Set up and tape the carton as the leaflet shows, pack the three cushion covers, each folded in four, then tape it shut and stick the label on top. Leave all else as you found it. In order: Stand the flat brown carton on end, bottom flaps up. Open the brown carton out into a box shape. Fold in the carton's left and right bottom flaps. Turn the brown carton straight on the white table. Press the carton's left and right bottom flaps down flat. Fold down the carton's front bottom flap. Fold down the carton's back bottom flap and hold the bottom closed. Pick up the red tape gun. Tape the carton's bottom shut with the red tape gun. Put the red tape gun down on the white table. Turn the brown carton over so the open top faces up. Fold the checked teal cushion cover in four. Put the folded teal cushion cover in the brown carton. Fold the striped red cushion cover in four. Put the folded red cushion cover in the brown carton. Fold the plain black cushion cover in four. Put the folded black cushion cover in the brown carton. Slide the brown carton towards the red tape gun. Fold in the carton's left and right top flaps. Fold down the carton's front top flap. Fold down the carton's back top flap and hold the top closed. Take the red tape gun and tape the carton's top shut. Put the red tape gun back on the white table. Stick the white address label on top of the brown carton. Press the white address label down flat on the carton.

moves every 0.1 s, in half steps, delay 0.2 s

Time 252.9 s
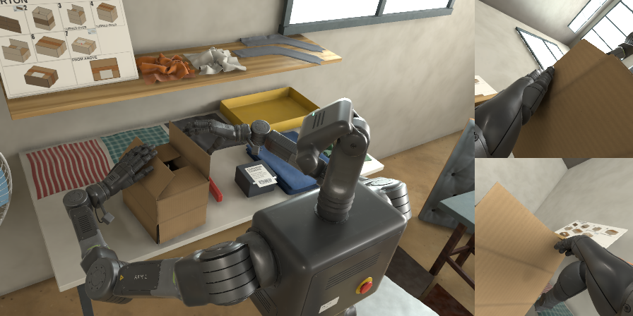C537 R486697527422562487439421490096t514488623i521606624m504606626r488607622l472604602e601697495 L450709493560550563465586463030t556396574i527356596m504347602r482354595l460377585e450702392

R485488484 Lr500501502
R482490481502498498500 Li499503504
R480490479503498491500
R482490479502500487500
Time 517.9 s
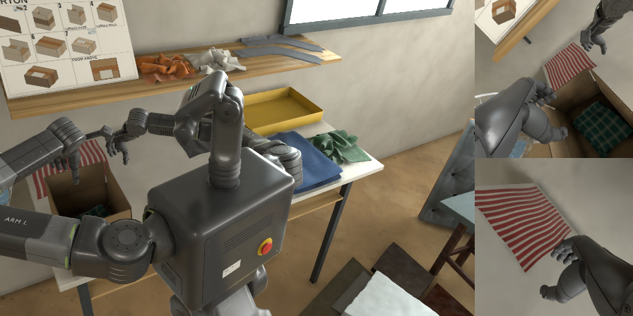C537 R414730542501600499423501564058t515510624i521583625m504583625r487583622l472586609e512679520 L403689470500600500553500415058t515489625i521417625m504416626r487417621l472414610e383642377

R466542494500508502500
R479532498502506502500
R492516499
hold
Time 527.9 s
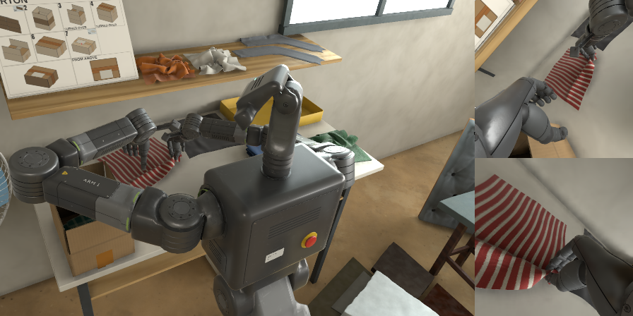C537 R464742568500600500439500579000t514535625i521549625m504549626r487547622l472549610e555684526 L445699504500600500536500407058t515489625i521417625m504416626r487417621l472414610e408647415

R535502477498494500500 L499550518
R537502477500494500500 L499548518
R536502475500494500500 L499550518500502500500
R534500476500494500500 L499550518
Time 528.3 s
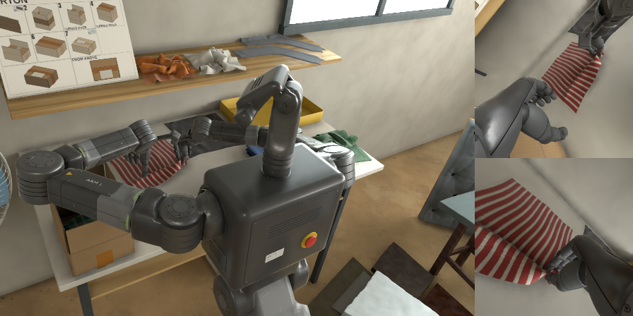C537 R472742563500600500435500576000t514535625i521549625m504549626r487547622l472549610e567686529 L444712508500600500535500406058t515489625i521417625m504416626r487417621l472414610e409653420

R534502474e536498506 L497548517
R534502474498496500500 L495548517
R527500479500496500500 L497538515
R521502484500496498500 L498526511
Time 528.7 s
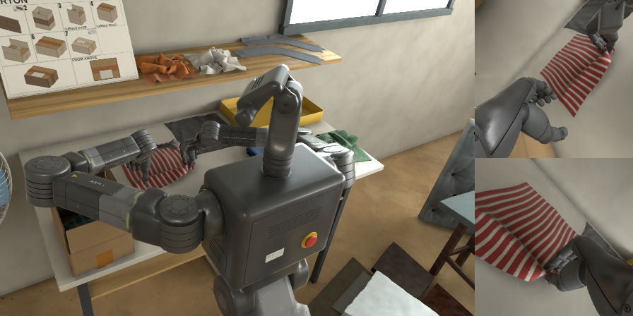C537 R479743558500600501432499574000t514535625i521549625m504549626r487547622l472549610e575686530 L444723512500600500534500406058t515489625i521417625m504416626r487417621l472414610e410659424

R510500490 L499512504
hold
hold
L502498498500502500500
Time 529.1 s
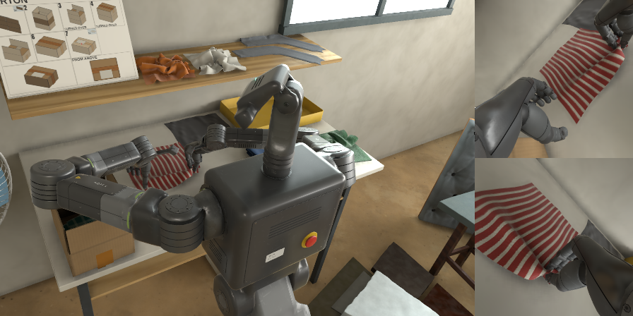C537 R482744555500600500431500572000t514535625i521549625m504549626r487547622l472549610e578686530 L443728515500600500534500406058t515489625i521417625m504416626r487417621l472414610e411661425

hold
hold
L501502506
L502510514e504500513
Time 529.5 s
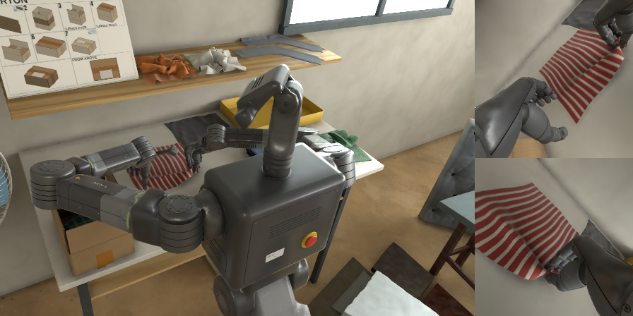C537 R482744555500600500431500572000t514535625i521549625m504549626r487547622l472549610e578686530 L443728514500600500533500406058t515489625i521417625m504416626r487417621l472414610e411661425

L506520521500502500500
L504526524500504500500
L504530524500504500500
L504532522
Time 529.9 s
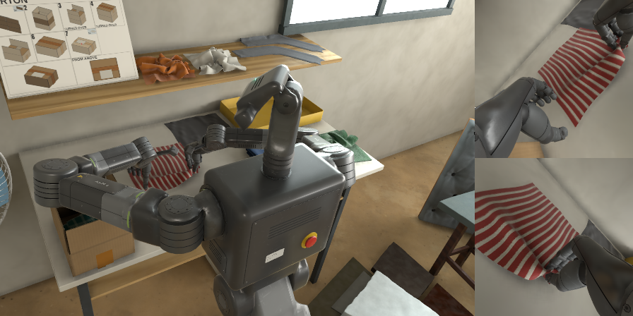C537 R482744555500600500431500572000t514535625i521549625m504549626r487547622l472549610e578687530 L443731517500600500533500406058t515489625i521417625m504416626r487417621l472414610e412662428

L505534515502502500500
L504538511
L502538510
L503538508e511518514
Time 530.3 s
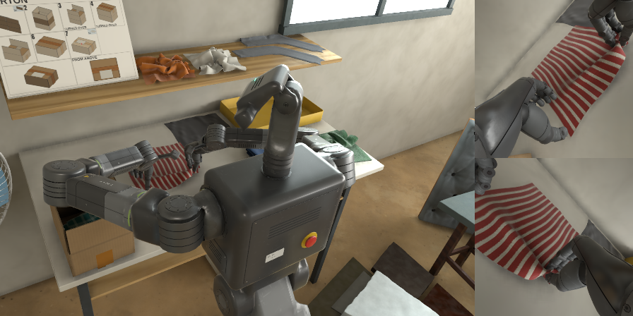C537 R482744555500600500431500572000t514535625i521549625m504549626r487547622l472549610e578687530 L444738522500600500531499405058t515489625i521417625m504416626r487417621l472414610e415666432

L503530504500500502500
L502520500
L500510498
L500504498
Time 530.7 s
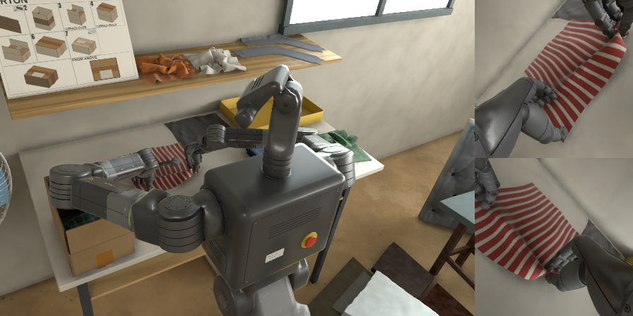C537 R482744555500600500431500572000t514535625i521549625m504549626r487547622l472549610e578687530 L445747524500600500531500405058t515489625i521417625m504416626r487417621l472414610e417671435

hold
Lt500500499
Lt500497500i500503500m500503500r500503500l500501500
Lt500494500i500505500m500505500r500505500l500504500
Li500505500m500505500
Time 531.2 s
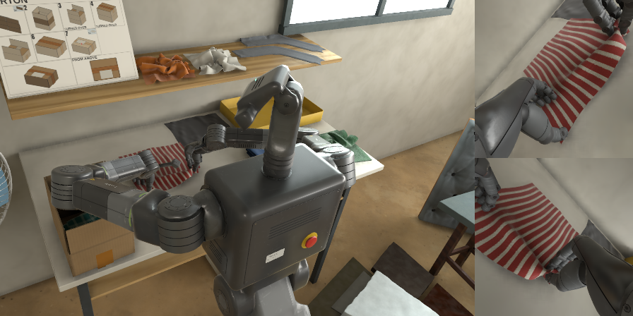C537 R482744555500600500431500572000t514535625i521549625m504549626r487547622l472549610e578687530 L444747524500600500531500405058t515490624i521417625m504417625r487417621l472414610e417671435

Li500505500m500505500r500505500l500503499
Lt500495500i500505500m500505500r500505500l500503499
Li500505500m500505500r500505500l500504500
Lt500495500i500505500m500505500r500504500l500506500
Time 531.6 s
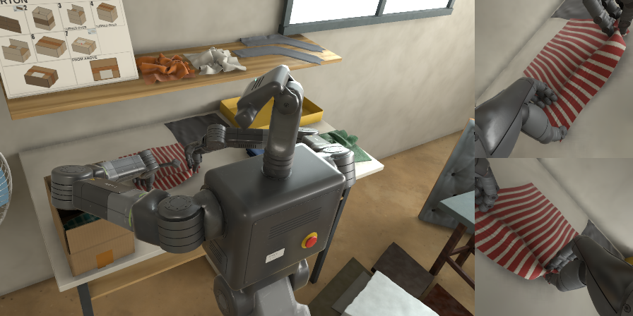C537 R482744555500600500431500572000t514535625i521549625m504549626r487547622l472549610e578687530 L444747524500600500531500405050t515487625i521423625m504422625r487422621l472419609e417671435

Lt501495500i500505500m500505500r500505500l500506500
Lt501495500i500505500m500505500r500504500l500505500
Lt501494500i500506500m500505500r500504500l500505500
Lt500494500i500506500m500505500r500504500l500505500
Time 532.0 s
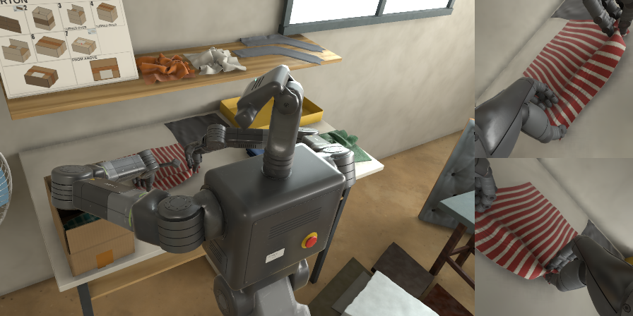C537 R482744555500600500431500572000t514535625i521549625m504549626r487547622l472549610e578687530 L444747524500600500531500405042t514485625i521428626m504428625r487428621l472425609e417671435

Lt500494500i500506500m500505500r500504500l500505500
Lt500493500i500506500m500505500r500504500l500505500
Lt501493500i500507500m500505500r500504500l500505500
Lt501492499i500507499m500505500r500504500l500505500
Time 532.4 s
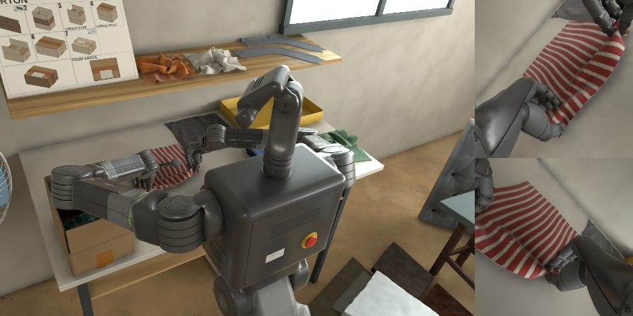C537 R482744555500600500431500572000t514535625i521549625m504549626r487547622l472549610e578687530 L445747524500600500531500405030t514480625i521434626m504435625r487434621l472432609e417671435

Lt501492499i500508499m500505500r500504500l500505500
Lt500493500i500507500m500505500r500504500l500505500
Li500506500m500505500r500504500l501505500
Lt500494500i500507499m500505500r500504500l501505500
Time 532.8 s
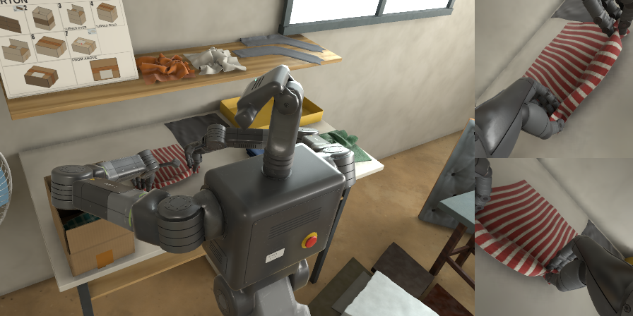C537 R482744555500600500431500572000t514535625i521549625m504549626r487547622l472549610e578687530 L444747524500600500531500405017t515473624i521441626m504441625r487439621l472438609e417671435

Lt500493500i500508499m500505500r500505500l500505500
Lt501492500m500506500r500505500l500505500
Lt501497499i500506498m500506499r500505500l500505500
Lt501491498i499505499m500502499r500507500l500505500
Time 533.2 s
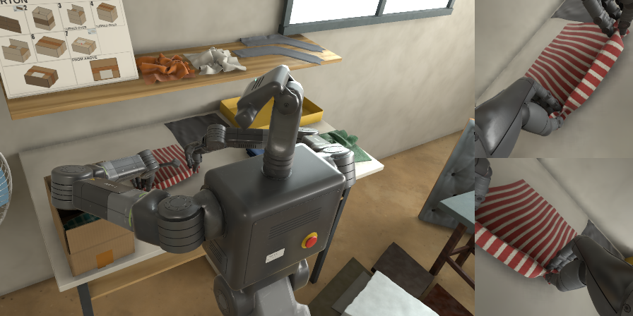C537 R482744555500600500431500572000t514535625i521549625m504549626r487547622l472549610e578687530 L445747524500600500531500405007t514469625i521448626m504447626r487444621l472445609e417671435

Lt501484495i499508497m501503498
Lt502477493i498511496m501504498
Lt502478493i499510496m501505498
hold
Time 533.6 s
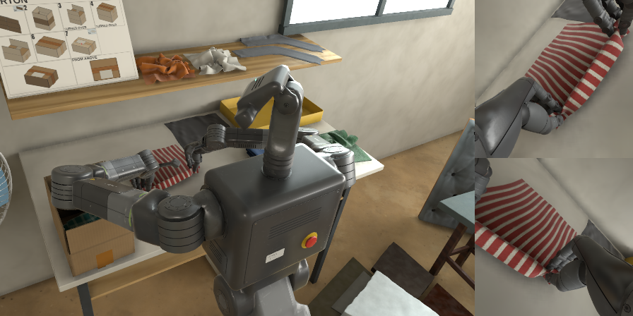C537 R482744555500600500431500572000t514535625i521549625m504549626r487547622l472549610e578687530 L444747524500600500531500405000t515466625i521451625m504450625r487452622l472451609e417671435

hold
hold
Lt501480493i498512495m500506497
hold
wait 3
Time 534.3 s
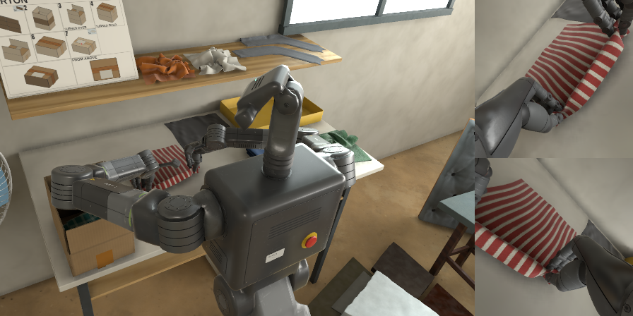C537 R482744555500600500431500572000t514535625i521549625m504549626r487547622l472549610e578687530 L444747524500600500531500405000t517464625i523450626m504451626r487453621l472451609e417671435

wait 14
R505496493 L499498494
R508496486 L498492490
R513494479500498500500 L498482488t500480493
R514490477500496500500 L498472488
R514486477 L498466490
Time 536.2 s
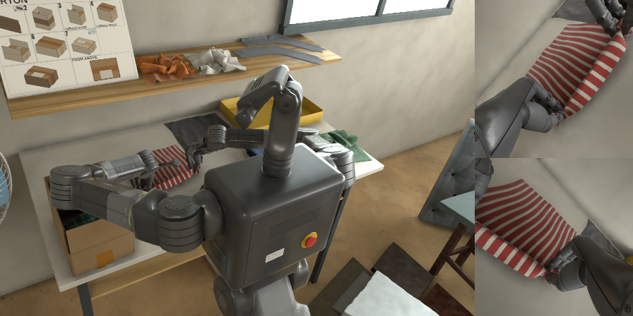C537 R483743553500600500430500572000t514535625i521549625m504549626r487547622l472549610e580687530 L444746523500600500531500405000t517463625i523449626m504450626r487453621l472451609e416670434

R513484481 L498466490
R511478484 L498468490
R510474486 L499468492
R508470488 L499470492500498500500
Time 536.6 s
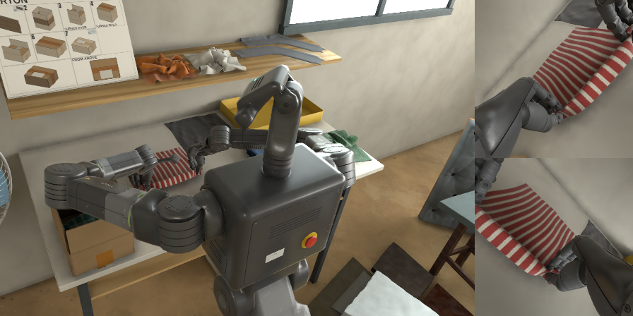C537 R486740549500600500429500571000t514535625i521549625m504549626r487547622l472549610e583686530 L444739521500600500531500405000t516463625i524449626m504450626r487453621l472451609e414667432

R507470493 L499474492e495480495
R506472497 L501480494500498500500
R504478499 L499484494
R504488499
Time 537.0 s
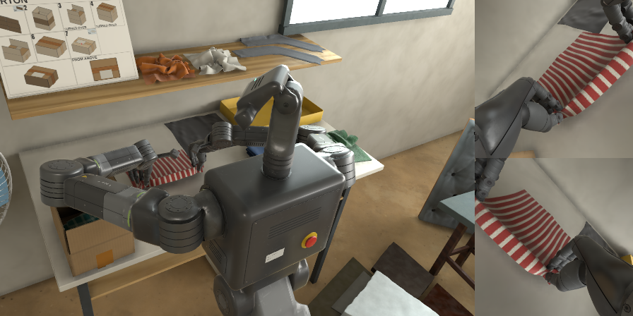C537 R487734547500600500429500571000t514535625i521549625m504549626r487547622l472549610e584684531 L444734520500600500532500405000t516463625i524449626m504450626r487453621l472451609e413663430

hold
L500498498
hold
R502498502 L498496498
R501492504 L496490503
R497484509500498500500 L495484507
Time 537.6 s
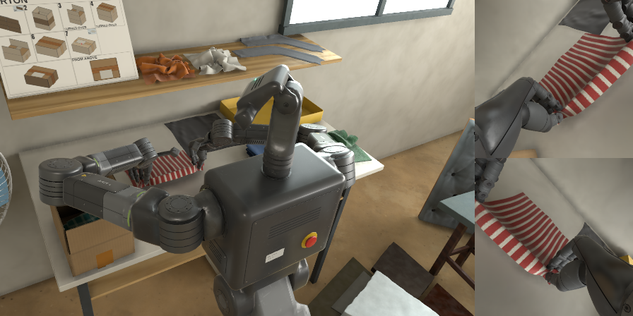C537 R487733546500600500429500571000t514535625i521549625m504549626r487547622l472549610e584684531 L444733520500600500532500405000t516463625i524449626m504450626r487453621l472451609e413663430

R491480518 L491480516500502500500
R486480525500498500500e485482507 L486480523498504500500
R483486530498498498500 L483488530496502501500
R482496534497498496500 L482496534496500499500
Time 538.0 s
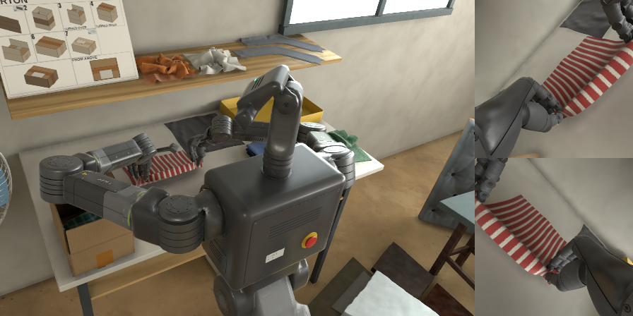C537 R485730550500600500429500570000t514535625i521549625m504549626r487547622l472549610e582681532 L442730523500600500531500405000t516463625i524449626m504450626r487453621l472451609e414661432

R478500536495500495500 L480502536493500497500
R478502535495500493500 L478504535491500497500
R480504534495500493500 L479504532491500497500
R481506532495500495500 L479506530493502497500
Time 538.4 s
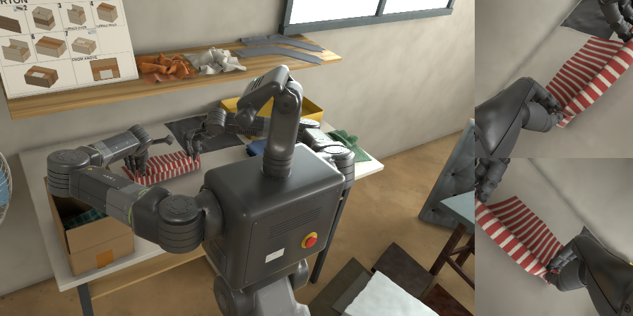C537 R480730557504600496428506569000t514535625i521549625m504549626r487547622l472549610e575679532 L438730531502600494531494405000t516463625i524449626m504450626r487453621l472451609e417661438

R481512530495498495500 L479512530494502499500e522504531
R481514530497498494500 L481516530494502499500e526506534
R483518530497498494500 L483518530494502499500
R483518530497498496500 L483520528494502499500
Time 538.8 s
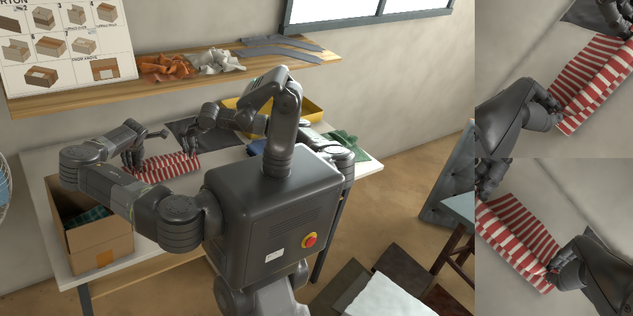C537 R476733564509599492428512568000t514535625i521549625m504549626r487547622l472549610e567679531 L434733538504599489529488405000t516463625i524449626m504450626r487453621l472451609e422662445

R485522527497500496500 L482522526496500499500
R485522527497500496500 L482522526496500499500
R484524525497500496500 L484526523496500499500
R486524525497500496500 L486524523496500501500
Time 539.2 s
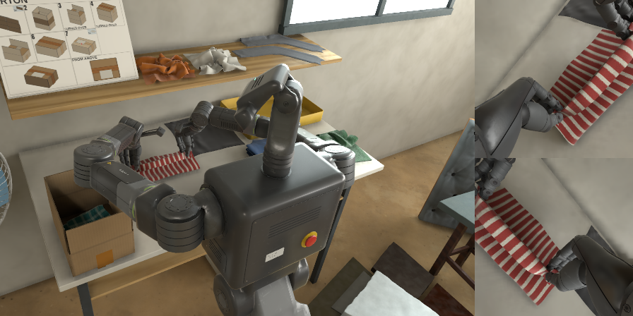C537 R472738570512599489428516567000t514535625i521549625m504549626r487547622l472549610e557679528 L430738544505599484528484406000t516463625i524449626m504450626r487453621l472451609e428666451

R489520518 L489520516496500501500
R494514511 L492514512
R499506504500500500500 L496508503
hold
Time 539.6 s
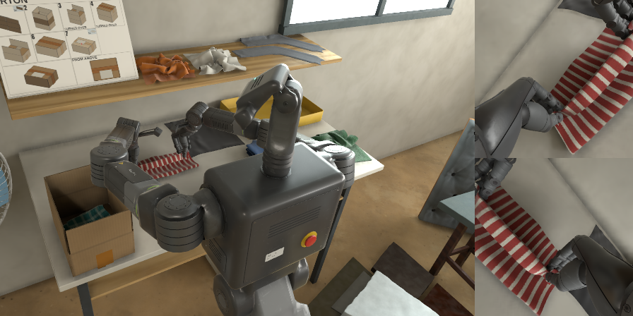C537 R470742574514598487428519567000t514535625i521549625m504549626r487547622l472549610e550679525 L428742548506598482528481406000t516463625i524449626m504450626r487453621l472451609e435670456

L500496498
hold
hold
R507498495 L505498493
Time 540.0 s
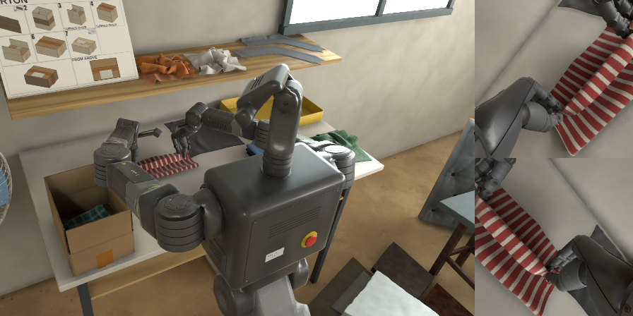C537 R469743574514598487428519567000t514535625i521549625m504549626r487547622l472549610e548679524 L427743548506598482528481406000t516463625i524449626m504450626r487453621l472451609e436671458

R510498488 L508498486
R511498484 L509498482
R510498486 L507498484
R506500491 L506498489
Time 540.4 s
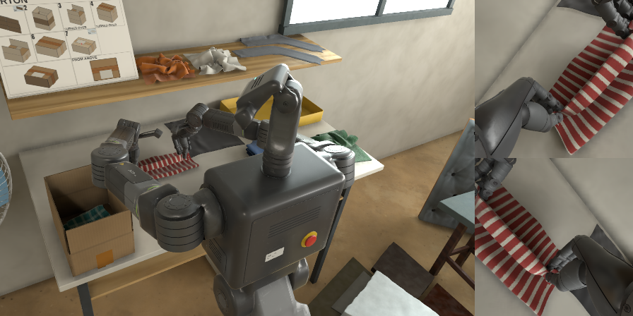C537 R470743573514598487428519567000t514535625i521549625m504549626r487547622l472549610e550680525 L428743547505598482528481406000t516463625i524449626m504450626r487453621l472451609e435671457

R505500495
hold
hold
hold
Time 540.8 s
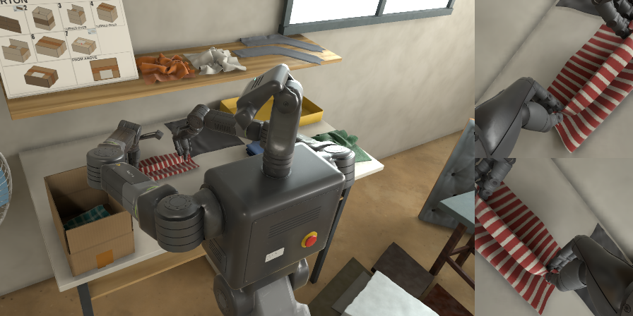C537 R471743571514598487428519567000t514535625i521549625m504549626r487547622l472549610e552680526 L429743545506598482529481406000t516463625i524449626m504450626r487453621l472451609e433670455

Rt502511496i500498499m500502499r500507501l499506501 Lt500490496i498504498m500498499r500493501l498493501
Rt501495499i501516502m499515500r499520502l498518501 Lt499507499i498489501m500488500r499483502l498482502
Rt501483499i500522501m500527501r498529501l499525500 Lt499519500i499479501m500479500r500474501l500476500
Rt500479500i500524499m500519499r501518499l502522499 Lt499522500i499479500r501482499
Rt500486501i500514499m500512499 Lt499514500i499484498m500486499r501492498
Rt500495500r501504499 Lt500505500i499493499m500492500r500494499l501493499
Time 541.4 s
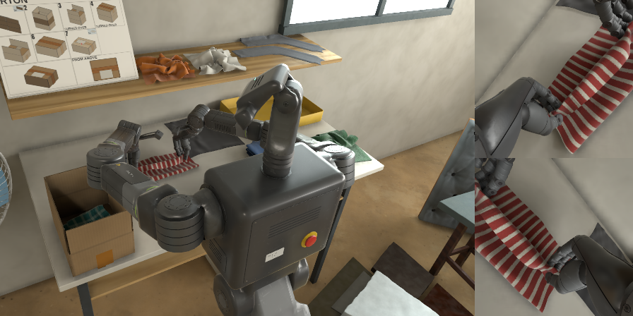C537 R472743572514598487428519567027t515526624i521567626m504569627r486571624l470570610e552680526 L429743545505598482529481406026t515474625i522434627m504434626r487431623l471430610e433670455

hold
hold
hold
hold
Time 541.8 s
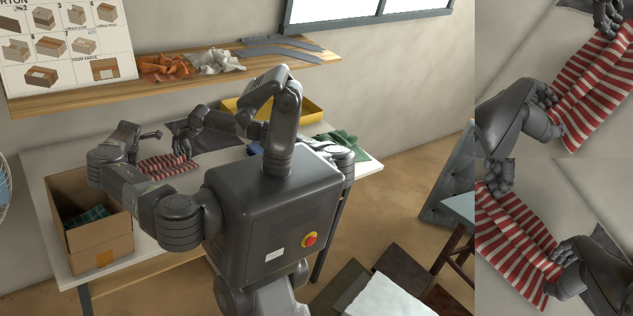C537 R472743571514598487428519567044t515517624i521576625m504576625r487576622l473578610e552680526 L429743545505598482528481406045t515483624i521423626m504424625r487424621l472422609e433670455

hold
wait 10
R500504498505500505500t500495500i500505500m500506500r500505499l500506500 L502504500507500503500t500504500i500496500m500495500r500495500l500496500
R500510498510500510500t500494500i500506500r500506499l500507500 L504510501513500504500t500505500i500494500m500494500r500494500l500494500
R500512498512500512500 L504512501515500505500l501496500
